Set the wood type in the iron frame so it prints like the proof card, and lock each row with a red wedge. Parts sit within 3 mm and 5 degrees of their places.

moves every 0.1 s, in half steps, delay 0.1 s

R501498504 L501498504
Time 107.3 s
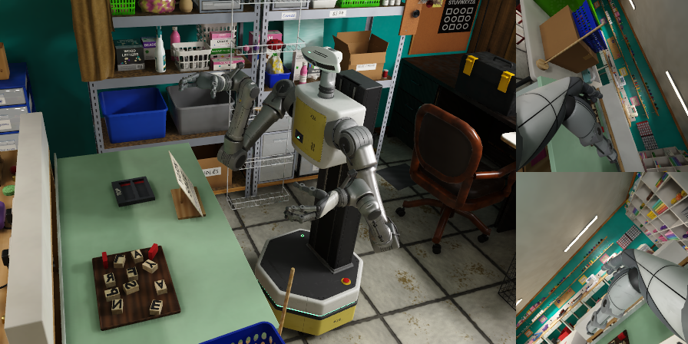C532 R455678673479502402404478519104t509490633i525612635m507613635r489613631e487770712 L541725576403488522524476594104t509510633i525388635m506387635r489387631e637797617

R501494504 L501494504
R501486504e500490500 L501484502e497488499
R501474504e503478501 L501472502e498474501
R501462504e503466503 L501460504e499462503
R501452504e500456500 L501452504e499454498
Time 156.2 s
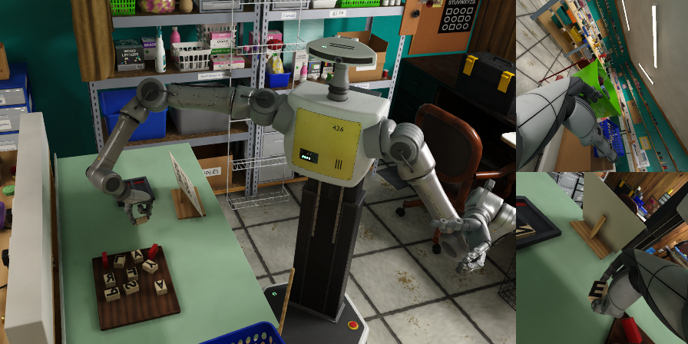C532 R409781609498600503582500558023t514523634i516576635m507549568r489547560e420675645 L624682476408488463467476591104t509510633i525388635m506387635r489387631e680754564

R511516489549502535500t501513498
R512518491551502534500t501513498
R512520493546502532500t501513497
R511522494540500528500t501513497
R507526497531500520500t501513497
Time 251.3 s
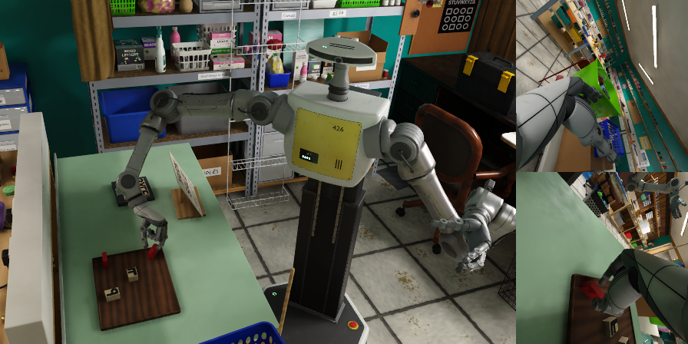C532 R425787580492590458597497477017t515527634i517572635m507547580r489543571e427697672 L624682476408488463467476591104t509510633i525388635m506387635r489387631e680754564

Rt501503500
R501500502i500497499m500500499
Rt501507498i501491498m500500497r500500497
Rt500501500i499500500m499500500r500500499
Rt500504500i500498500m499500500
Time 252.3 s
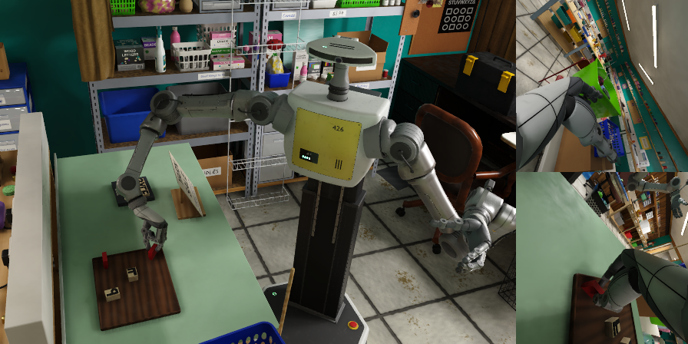C532 R425788580492591458597497477006t516535634i517566635m507547580r489543571e427698671 L624682476408488463467476591104t509510633i525388635m506387635r489387631e680754564

Rt500501500i500499500m500500501r500500501
Ri500502500
Rt500506498i501495498m500500499r500500499
Rt501515495i502487495m500500496r500500497
Rt502519493i503483494
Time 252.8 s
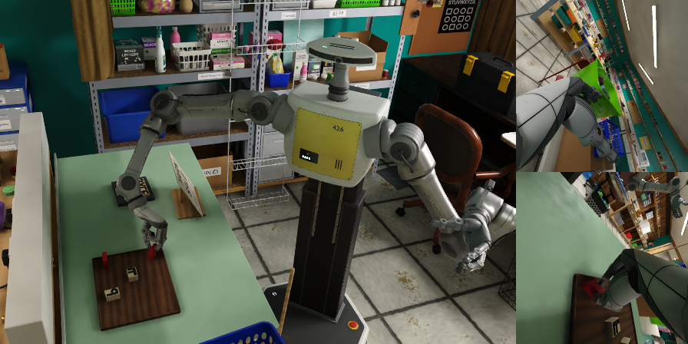C532 R425788580492591458597497477001t517538633i517564634m507547578r489544570e427698671 L624682476408488463467476591104t509510633i525388635m506387635r489387631e680754564

R503494501t501517494m500500497r500500497
R503486501t501516495i502484495m500500497r500500497
R501474502t501516495m500500497r500500497
R499462503t501516494m500500497r500500497
R491448510500502500500t501517494m500500497r500501497
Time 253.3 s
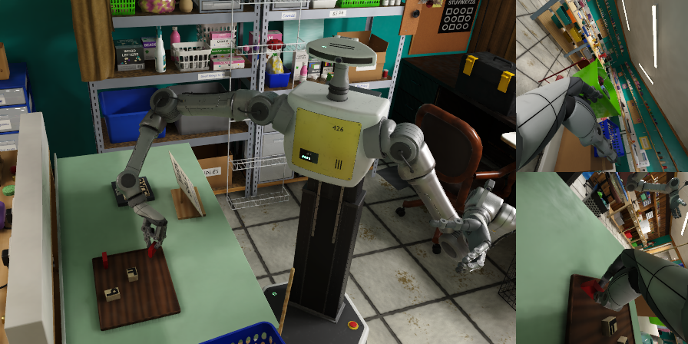C532 R425784580492591458597497476001t517538633i517563635m507547573r489543565e427694672 L624682476408488463467476591104t509510633i525388635m506387635r489387631e680754564

R479438523500504500500t501517494m500500497r500501497
R458442552500512500500t501517494m500500497r500501497
R437454577503522501500t501517494m500500497
R428468597503528503500t501517494i503484494m500501497r500501498
R425478607503528503500t501516494
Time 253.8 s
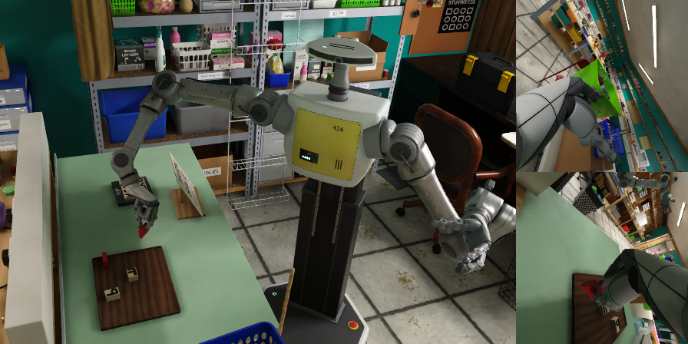C532 R414772592487591461594498466001t517538633i517564635m507548569r489545561e428681679 L624682476408488463467476591104t509510633i525388635m506387635r489387631e680754564

R427488613503526503500t501516494r499502499
R431492613503526503500t501516494
R436496614503528503500t501516494
R440498619503528503500t501516494
R443500622501526504500t501516494
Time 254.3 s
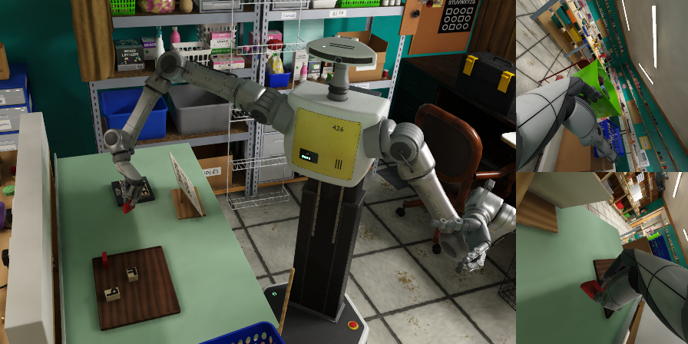C532 R394769623476592468582501442001t517538633i518564635m507548568r488547560e433661685 L624682476408488463467476591104t509510633i525388635m506387635r489387631e680754564

R446502625501526502500t501516494
R451506625501528502500t501516494
R454510628501528502500t501516494
R459512631498528501500t501516494e507522525
R464514631498528501500t501516494e512536538
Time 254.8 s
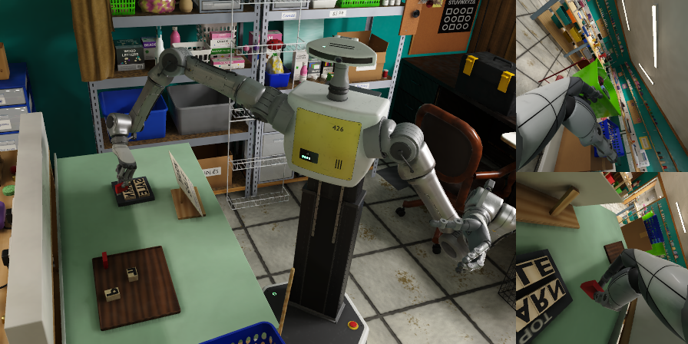C532 R382770653469591474568501426001t517538633i518564635m507548568r488547560e435659687 L624682476408488463467476591104t509510633i525388635m506387635r489387631e680754564

R470518626496528501500t501516494e517546547
R478522624496528501500t501516494
R485524604496526500500t501516495
R492526586497522499500t501516495
R497528561498518501500t501516494
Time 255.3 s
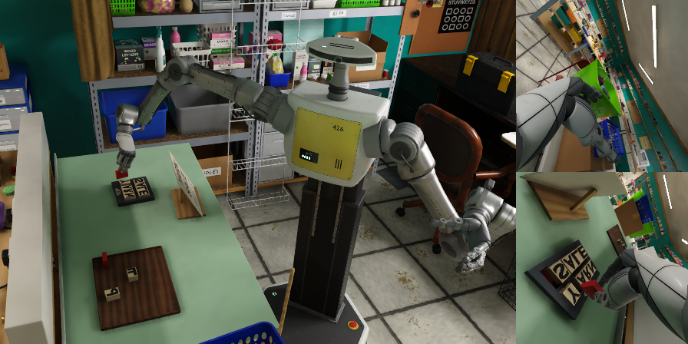C532 R375776683464591478548497412001t517538633i518564635m507548568r488547560e439671699 L624682476408488463467476591104t509510633i525388635m506387635r489387631e680754564

R501524538499514503500t501516494
R503516518501508502500t501516494
R503508507t501516494
R501502502500502500500t501516494i502484493
Rt501516494
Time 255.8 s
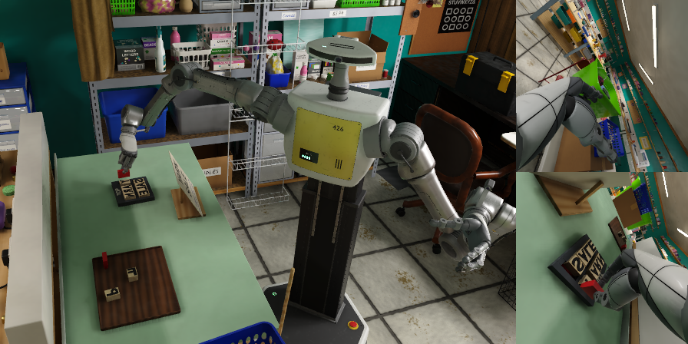C532 R374781690462591480541497409001t517538633i518564635m507548568r488547560e442679703 L624682476408488463467476591104t509510633i525388635m506387635r489387631e680754564

Rt501516494
Rt501516494
Rt501516494
Rt501516494
R502496499t501517494
R504496499t501517494
Rt501516494
Rt501516494
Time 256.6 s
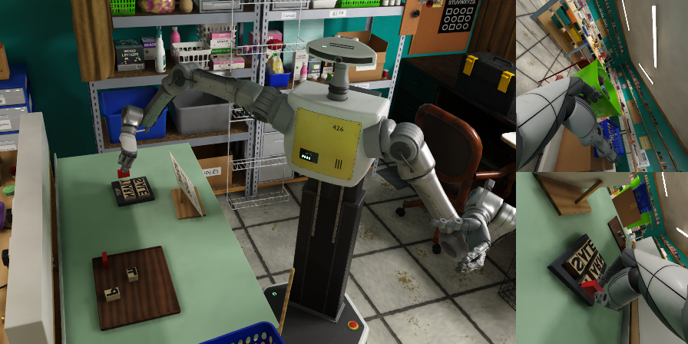C532 R374781690462591480540497409001t517538633i517563634m507548568r488547560e442679703 L624682476408488463467476591104t509510633i525388635m506387635r489387631e680754564

Rt501516494
Rt501516494
R502500499t501516494
R501504497t501516494
R501506497500498500500t501516494
R501506497t501516494
R504506499501498502500t501516495
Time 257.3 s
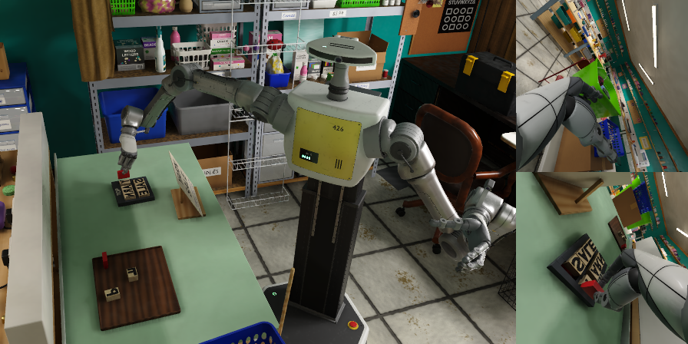C532 R374781690462590480541497409002t517538633i517563634m507548568r488547560e442680703 L624682476408488463467476591104t509510633i525388635m506387635r489387631e680754564

R504506499t501516495
R505504496t501516495
R506500493t501517494i503485494
R505498492t501517494
R507498491t501517494
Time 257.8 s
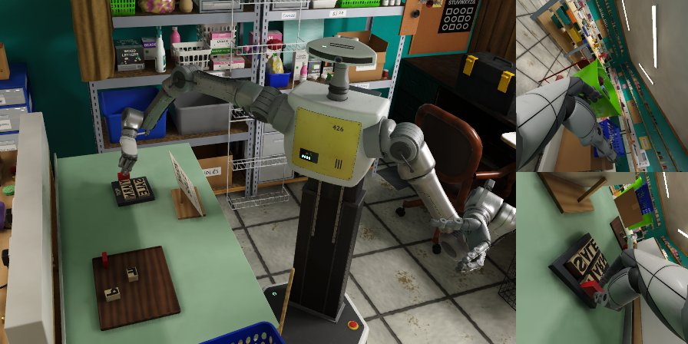C532 R375783689462590480542498409002t516538633i518563634m507548568r488547560e442680703 L624682476408488463467476591104t509510633i525388635m506387635r489387631e680754564

R507498491t501517494
R507500491t501517494
R504500492502500495500t501517494
R500500494505500485500t501517494
R496500495508500482500t501517494
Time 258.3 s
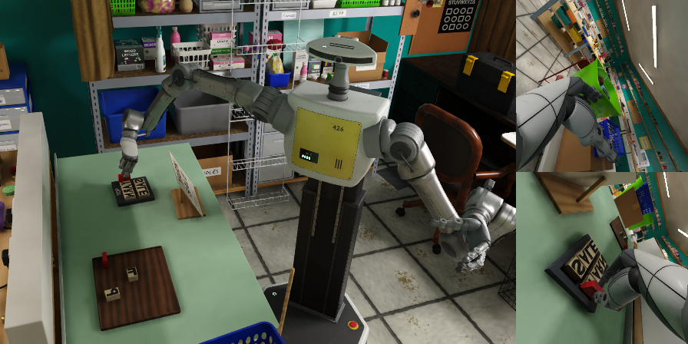C532 R376784686464591481542498409002t517538633i518563634m507548568r488547560e441680702 L624682476408488463467476591104t509510633i525388635m506387635r489387631e680754564

R497504497508500482500t501517494
R497504497504500488500t501517494
R497502499t501517494
R497500499t501517494
R497498497t501517494
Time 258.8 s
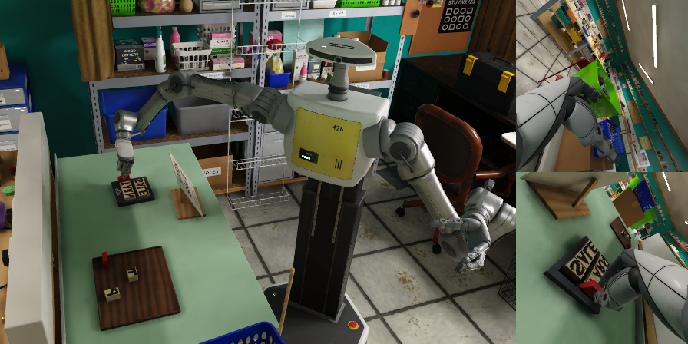C532 R375785686474595485541497409002t517538633i518563634m507548568r488547560e440685700 L624682476408488463467476591104t509510633i525388635m506387635r489387631e680754564

R499500498499500503500t501517494
R504502500496500508500t501517494
R510504503494500513500t501517494
R512506504493500515500t501517494
R512508504495500515500t501517494
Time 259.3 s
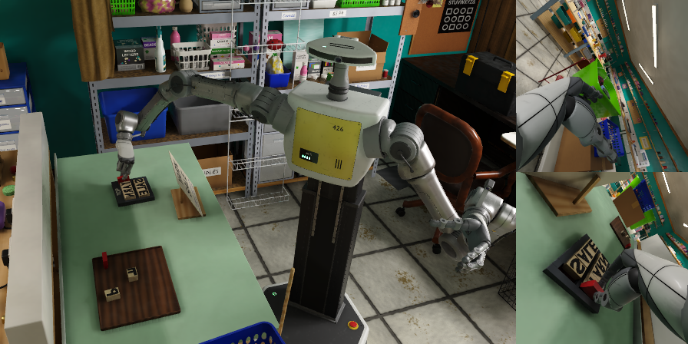C532 R374786686470594483541497409002t517538633i518563634m507548568r488547560e441685701 L624682476408488463467476591104t509510633i525388635m506387635r489387631e680754564

R510510503495500510500t501517494
R505506502496500508500t501517494
Rt502517494
Rt502517494
Rt502517494
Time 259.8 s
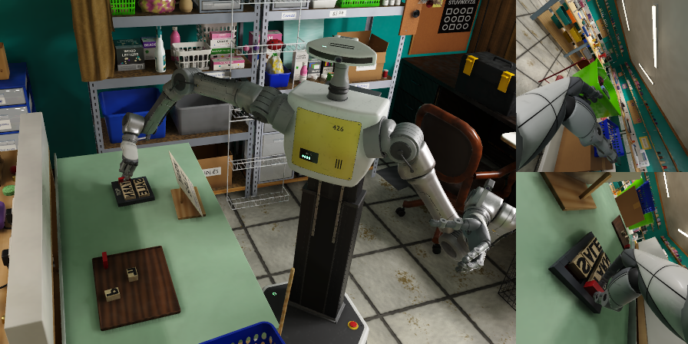C532 R376788686462590480541497409002t517538633i518563634m507548568r488547560e443684704 L624682476408488463467476591104t509510633i525388635m506387635r489387631e680754564

Rt502517494
R502500499t501508498i501492498
Rt500499500i500499500
Ri500501500
hold
R502496499t500500499i500501500
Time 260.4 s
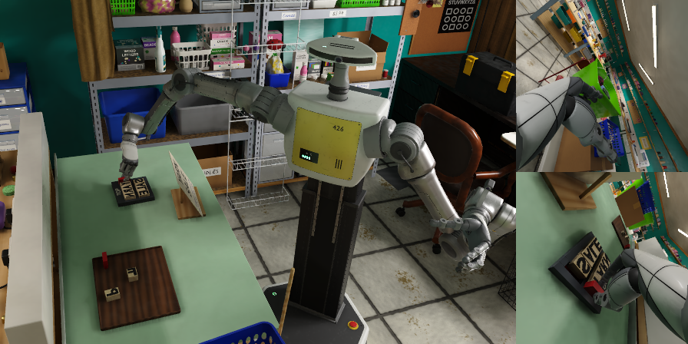C532 R376788686462590480541497409004t516536634i518564634m507548568r488547560e443684704 L624682476408488463467476591104t509510633i525388635m506387635r489387631e680754564

R502492499t500499500i500501500
R502482499t500497500i500504500
R502470499
R493462488t500497500m500500502r500499502
R479458467502502499500t499497500i499502500m500499506r501498506
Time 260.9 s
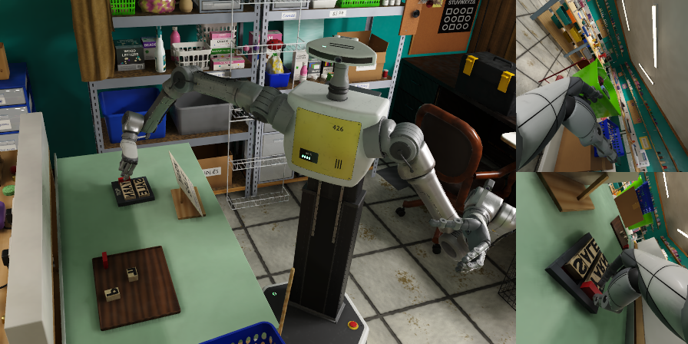C532 R376785686462590480541497409008t516533634i518568634m507548568r488547560e442681704 L624682476408488463467476591104t509510633i525388635m506387635r489387631e680754564

R465462440503506497500i499502501m500498508r501497507
R453468415503510497500t500498501i499502501m500498506r501498507
R452474394502516495500m500498504r500499505
R456480382504520494500i499501500m500500502r500500504
R463484373504524494500m500500502
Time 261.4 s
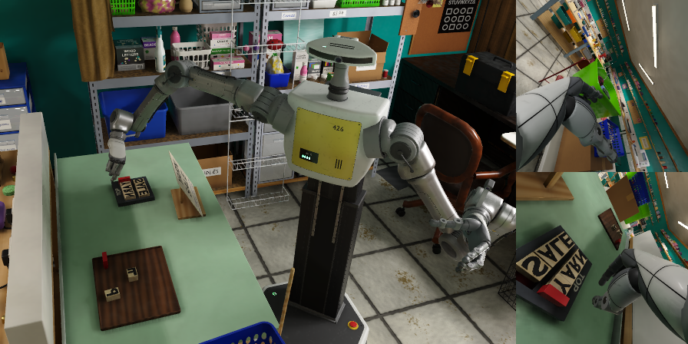C532 R366777669463592485535498406012t515530634i517571635m507546576r490544569e437674696 L624682476408488463467476591104t509510633i525388635m506387635r489387631e680754564

R471486370500526496500m500501502
R481490368498530494500
R492494369498534494500m500501502
R500496370497538493500
R507496371495540493500m500501502
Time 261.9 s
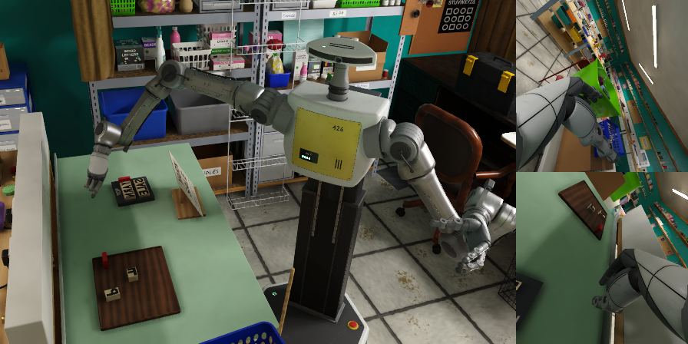C532 R359775633467594496507498400013t515530634i516572635m507546579r489544571e432673686 L624682476408488463467476591104t509510633i525388635m506387635r489387631e680754564

R516498372493542492500
R525502378493544492500
R531504382493546492500
R536504391493548492500
R541504397495550491500
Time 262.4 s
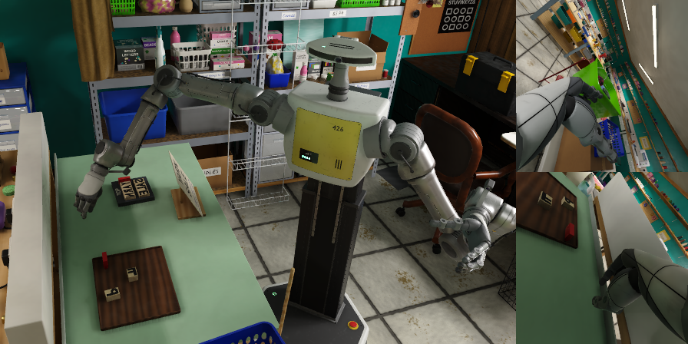C532 R363775604473596502472494404013t515530634i516572635m507547580r489544571e429677681 L624682476408488463467476591104t509510633i525388635m506387635r489387631e680754564

R545506404495550491500
R550508411495550491500
R553508418495552493500
R553510425495552493500
R553512431496552495500
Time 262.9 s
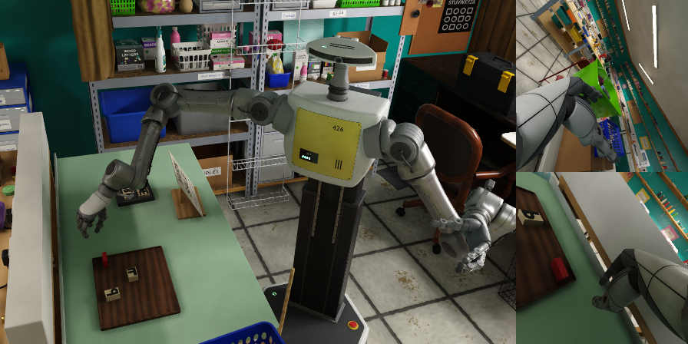C532 R374777580484598507432494427013t515530634i516572635m507547580r489544571e427694672 L624682476408488463467476591104t509510633i525388635m506387635r489387631e680754564

R550514445498548494500
R542512457499544496500
R532512471499536498500
R522510483500526500500
R512508491502516499500
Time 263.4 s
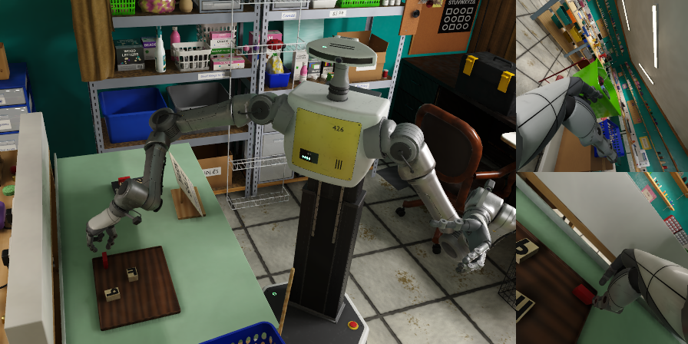C532 R386781566492599510408496462013t515530634i516572635m507547580r489544571e428713657 L624682476408488463467476591104t509510633i525388635m506387635r489387631e680754564

R505504496500508500500
R503502501500504500500
hold
hold
hold
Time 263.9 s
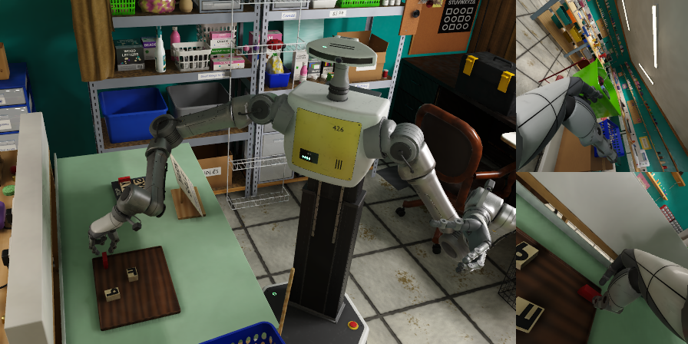C532 R387782565493599511405497468013t515530634i516572635m507547580r489544571e428715656 L624682476408488463467476591104t509510633i525388635m506387635r489387631e680754564

hold
hold
hold
R499498503
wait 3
R503504501
R501508502500498500500
R501514502
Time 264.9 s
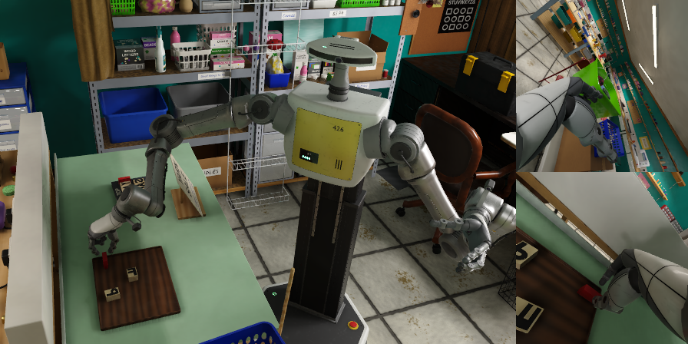C532 R387783565493599511405497467013t515530634i516572635m507547580r489544571e428715655 L624682476408488463467476591104t509510633i525388635m506387635r489387631e680754564

R501516502
R503518501
R501516502
R501510502
R501504502
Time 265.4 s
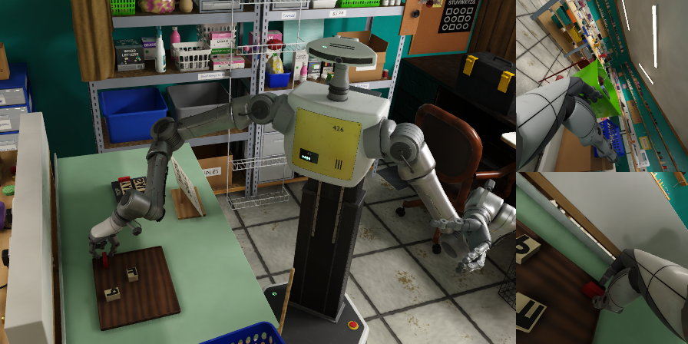C532 R387788566493599511406497467013t515530634i516572635m507547580r489544571e429718655 L624682476408488463467476591104t509510633i525388635m506387635r489387631e680754564

R503500501
hold
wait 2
Rt501504500i500497500
Rt501506500i500495500
hold
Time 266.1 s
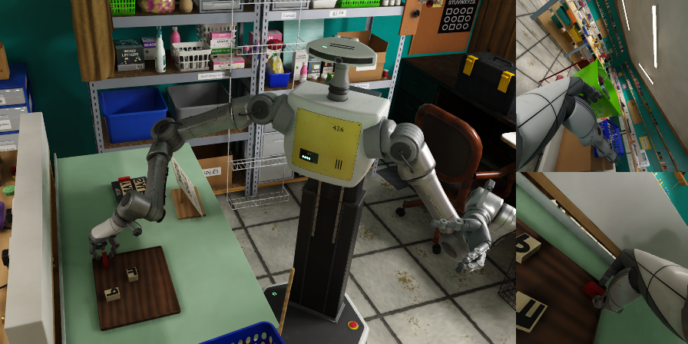C532 R387788566493599511406497467011t515532634i516571635m507547580r489544571e430718655 L624682476408488463467476591104t509510633i525388635m506387635r489387631e680754564

Rt501505500i501495500
Rt501505500i501495500
Ri501495500
Rt500501499i500499499
Rt501508497i501492497m500500498r500500499
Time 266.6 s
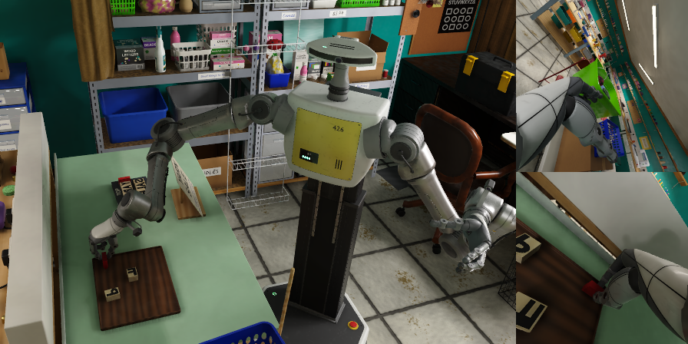C532 R387788566493599511406497467003t516537635i517565636m507547580r489544571e430718655 L624682476408488463467476591104t509510633i525388635m506387635r489387631e680754564

Rt501516494i502485494m500500496r500500497
Rt502520493i503481493
R501496502t502519493m500500497r500500497
R501490502t501519493m500500497r500500497
R501480502t501519493m500500497r500500497
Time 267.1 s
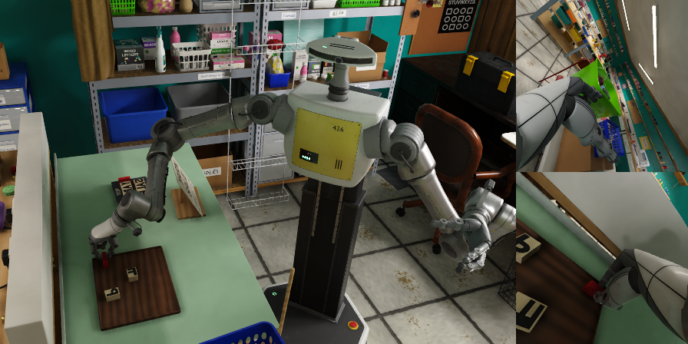C532 R387788566493599511406497467001t517539634i517564635m507547576r489544568e430718655 L624682476408488463467476591104t509510633i525388635m506387635r489387631e680754564

R501470502t501518493m500500497r500500497
R496456508500498500500t501518493m500500497r500501497
R485444518498496501500t501518493m500500497r500501497
R471442543496488506500t501518493m500500497r500501497e489438551
R456450570492476512500t501518493m500500497e495420585
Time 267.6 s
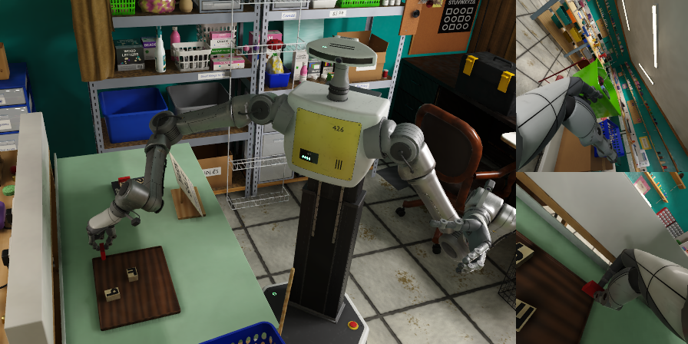C532 R385778568492599510407496465001t517539634i517564635m507548572r489545563e428712658 L624682476408488463467476591104t509510633i525388635m506387635r489387631e680754564

R450462594488466519500t501518493m500500497r500501498e508414606
R450474606489462523500t501518493m500501498
R457482612493460526500t501518493r499501499
R462488615496460525500t501518494
R469494618503462525500t501518494
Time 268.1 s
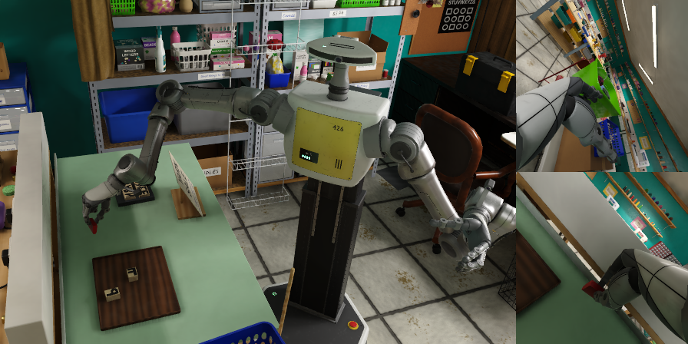C532 R371769595470595496427475437001t517539634i517564635m507549568r489546560e432689687 L624682476408488463467476591104t509510633i525388635m506387635r489387631e680754565

R476498624509462524500t501518494
R481500631516462520500t501518493
R485500636521462516500t501518493
R492500638524462512500t501518493
R500504637528464507500t501518493
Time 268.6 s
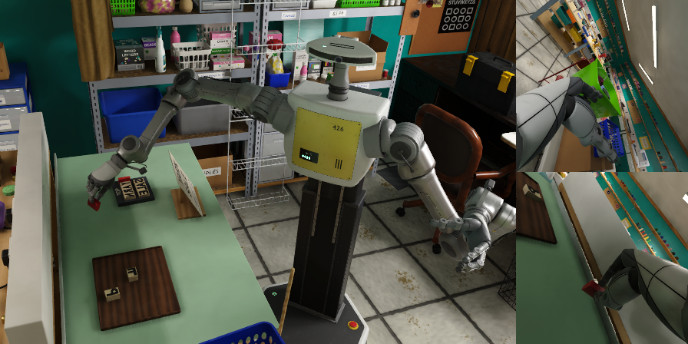C532 R366769623457590496454475415001t517539634i517564635m507549568r488546560e444689705 L624682476408488463467476591104t509510633i525388635m506387635r489387631e680754564

R507504634530464501500t501518493
R515504631530462495500t501518493
R522506628526462488500t501518494
R528508626523462483500t501518494e521486522
R535510622518462478500t501518494e516490515
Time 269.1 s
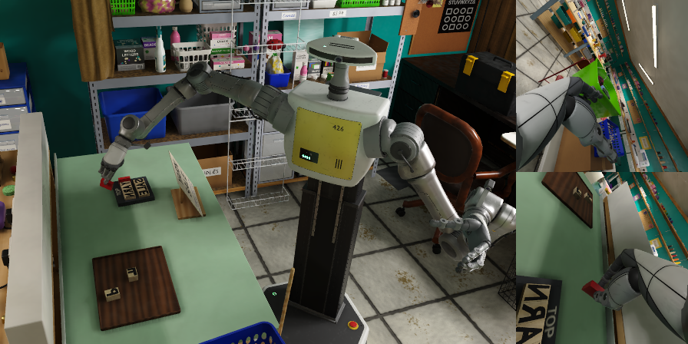C532 R370770659461592504490500401001t517539634i517564635m507549568r488546560e456685718 L624682476408488463467476591104t509510633i525388635m506387635r489387631e680754564

R541512617512462474500t501518493e509494507
R545512609507462474500t501518493e500502500
R548516600501462474500t501518493
R546518583497464475500t501518493
R543520569494468479500t501518493
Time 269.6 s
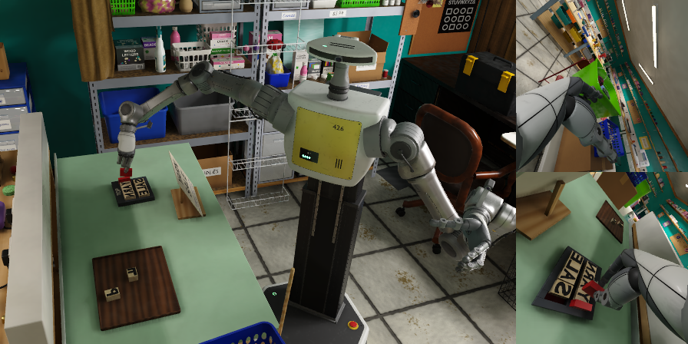C532 R381774684479598499521503402001t517539634i517564635m507549568r488546560e458686720 L624682476408488463467476591104t509510633i525388635m506387635r489387631e680753564

R533518549494474485500t500518494
R525518533497480491500t500518494
R518514519500488494500t500518494
R510510509500494496500t500518493
R503504503499496498500t500518493
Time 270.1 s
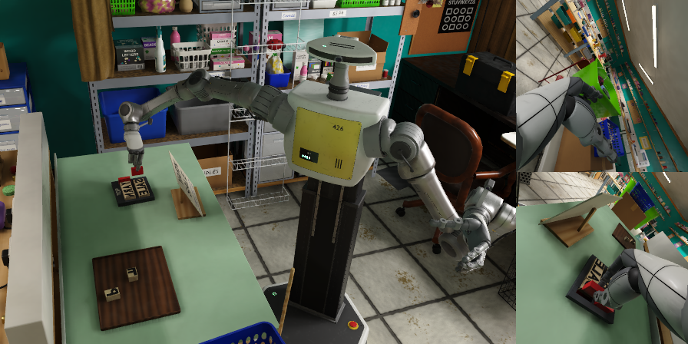C532 R388779693490599492539497408001t517539634i517564635m507549568r488546560e455693716 L624682476408488463467476591104t509510633i525388635m506387635r489387631e680753564

R503500501t500518493
Rt500518493
Rt500518493
Rt500518493
Rt500518494
Rt500518494
R502498499t500518494
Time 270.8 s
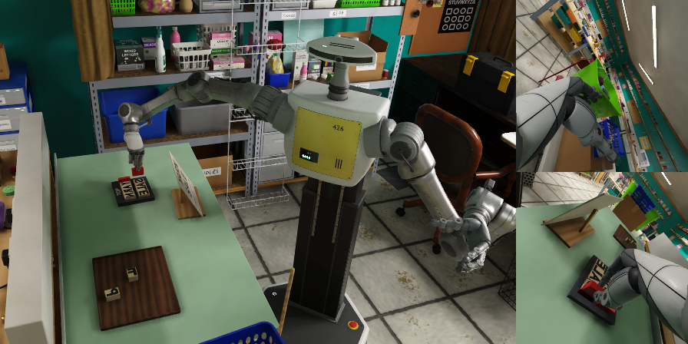C532 R388779693490599492540496408001t517539634i517564635m507549568r488546560e455694716 L624682476408488463467476591104t509510633i525388635m506387635r489387631e680753564

Rt500518493
R504498499t500518493
Rt500518493
Rt500518493
Rt500518493
R500502500t500518494
R500506500t500518494
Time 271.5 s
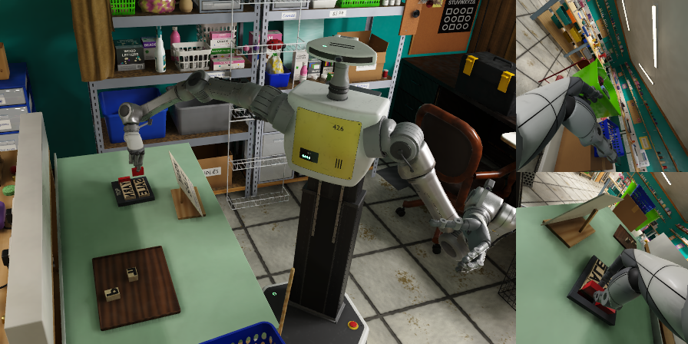C532 R388779693490599492540496408001t517539634i517564635m507549568r488546560e455694716 L624682476408488463467476591104t509510633i525388635m506387635r489387631e680753564

R500510500t500518494
R500510500t500518493
R502510499t500518493
R502508499t500518493
R503506497t500518493
